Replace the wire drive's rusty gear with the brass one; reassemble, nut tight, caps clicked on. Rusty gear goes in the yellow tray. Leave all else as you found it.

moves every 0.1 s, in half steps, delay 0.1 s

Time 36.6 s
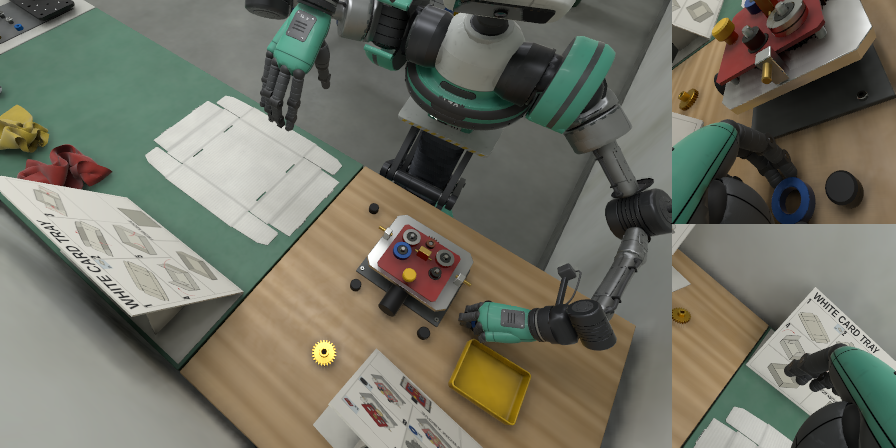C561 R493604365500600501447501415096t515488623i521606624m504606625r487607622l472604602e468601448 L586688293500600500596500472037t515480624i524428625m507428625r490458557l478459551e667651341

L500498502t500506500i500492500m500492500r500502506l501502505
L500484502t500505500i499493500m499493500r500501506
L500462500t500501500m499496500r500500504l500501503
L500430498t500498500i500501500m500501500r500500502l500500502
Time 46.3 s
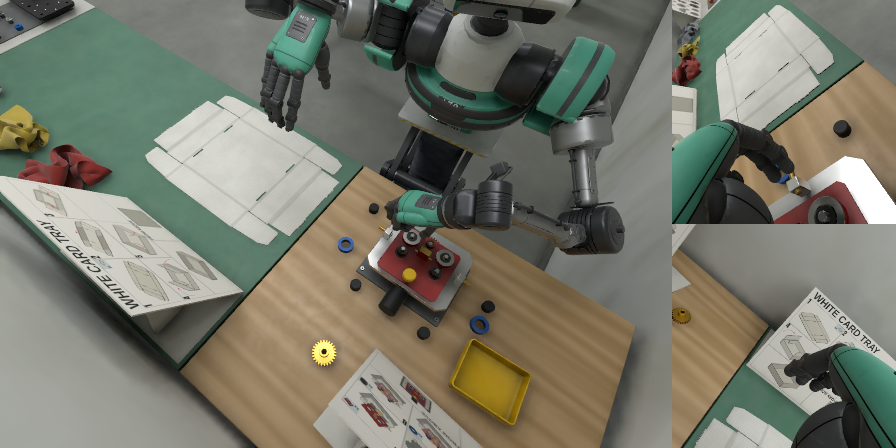C561 R493604365500600501447501415096t515488623i521606624m504606625r487607622l472604602e468601448 L547656336499600500580500440048t515485624i523422625m506422625r490460566l478460559e636650331

hold
hold
hold
L500518502
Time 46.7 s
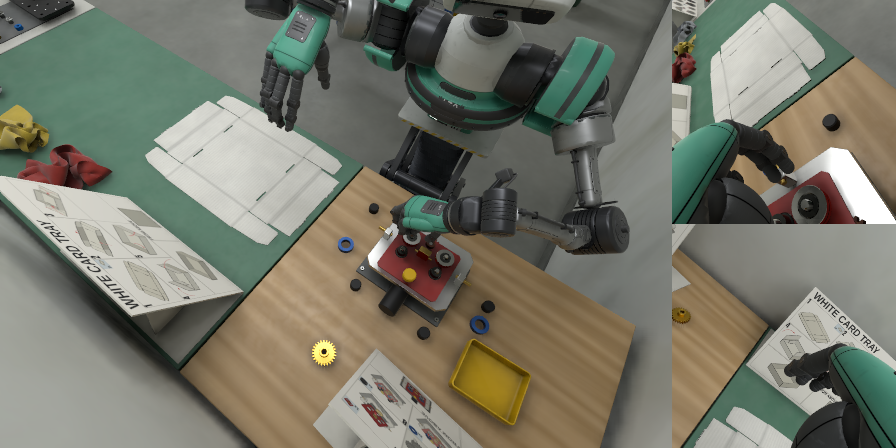C561 R493604365500600501447501415096t515488623i521606624m504606625r487607622l472604602e468601448 L549659336500600500580500440048t515485624i523422625m506422625r490460566l478460559e639651331

L500538500t500497500i500503500m500502500
L502546500t500495500i500505500m500505500
L502538500i500505500
L500522502t500496500i500505500m500505500
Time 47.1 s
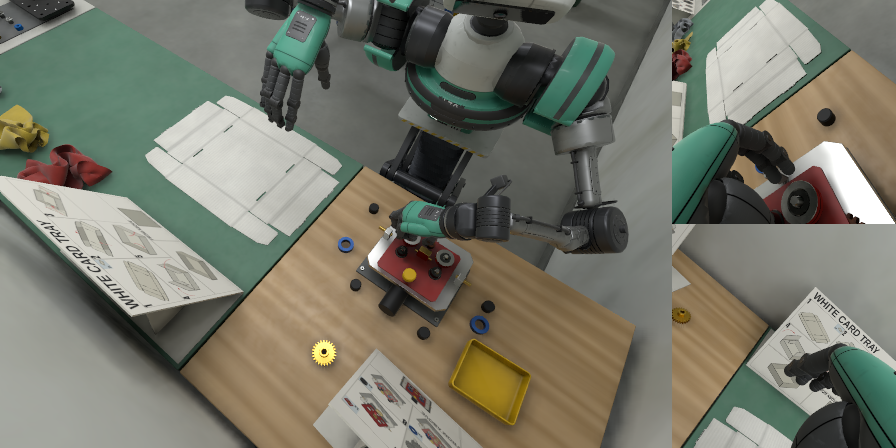C561 R493604365500600501447501415096t515488623i521606624m504606625r487607622l472604602e468601448 L549665336500600500580500440043t515482624i523425626m506424625r490460566l478460559e640654333

Lt500496500i500505500m500505500
L500500500t500496500i500505500m500504500
Lt500499500i500501500m500501500
Lt500494499i500503499m500501499r500500499l501500499
Lt501489498i500505499m500503499r500500497l501500497
